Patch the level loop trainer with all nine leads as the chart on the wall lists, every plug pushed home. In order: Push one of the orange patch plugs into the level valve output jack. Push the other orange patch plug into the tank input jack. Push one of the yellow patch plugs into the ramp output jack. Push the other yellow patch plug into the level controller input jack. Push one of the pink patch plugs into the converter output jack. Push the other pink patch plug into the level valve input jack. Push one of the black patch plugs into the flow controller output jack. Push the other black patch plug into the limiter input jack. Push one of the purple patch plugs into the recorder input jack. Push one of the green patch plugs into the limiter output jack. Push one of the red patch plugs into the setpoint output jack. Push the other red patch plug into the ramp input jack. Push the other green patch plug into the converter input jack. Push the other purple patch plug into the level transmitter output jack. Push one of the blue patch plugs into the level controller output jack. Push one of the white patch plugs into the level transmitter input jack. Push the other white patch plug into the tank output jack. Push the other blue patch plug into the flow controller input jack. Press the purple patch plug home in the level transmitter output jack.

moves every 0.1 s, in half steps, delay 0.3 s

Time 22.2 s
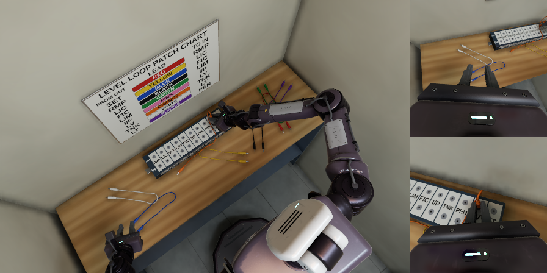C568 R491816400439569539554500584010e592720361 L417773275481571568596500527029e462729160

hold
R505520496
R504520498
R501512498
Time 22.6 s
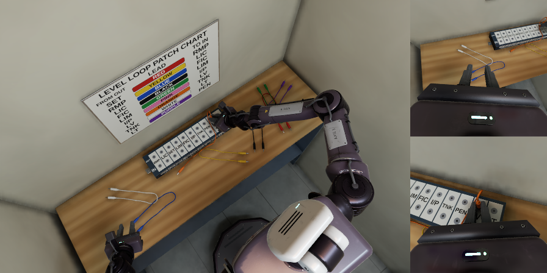C568 R491817400438568540554500584010e592721361 L417773274481571568596500527029e462729160

R501504498e490492501
hold
hold
hold
hold
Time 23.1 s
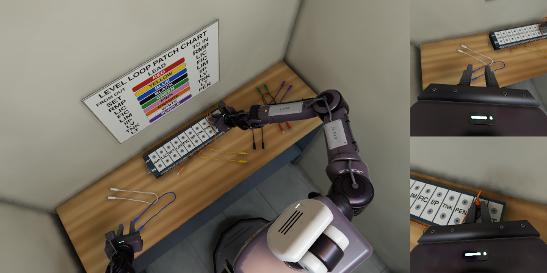C568 R491817400439569539554500584010e591720361 L417773275481571568596500527029e461729160

R501500498 L509498512497502501500
R501496498500500500511 L517500531495506501500
L531502555486514504500
R501494498 L547506575480522507500
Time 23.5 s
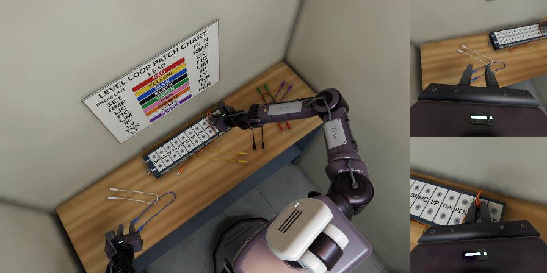C568 R491817400439569539554500584010e591720361 L417773275481571568596500527029e462729160

R507488495 L553508584477526508500
R516482493 L550510585477526508500
R526466487e508494502 L551514587477528508500e404410646
R538442478e548466500 L559520594477532508500e426438665
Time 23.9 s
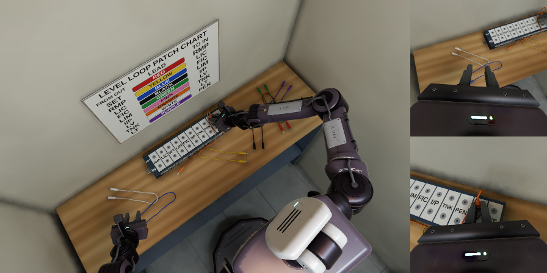C568 R491817400440570539554500584010e591720361 L422774284484575564598504519029e446719169

R553422473500500500508e572456495 L574532607475538504500
R566416474e584456486 L569536609475540504500
R573408482 L560544599477538503500
R585412493 L558558591478538501500
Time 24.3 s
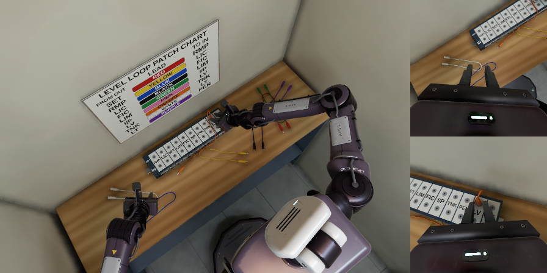C568 R496809397439569539554500584021e599714361 L434778305493586551599512494029e425700198

R590418504498502499500 L551572580478540501500
R592420509 L543586569479540500500
R592422512 L534594550483536497500
R594422513500502500500 L521590528486532496500
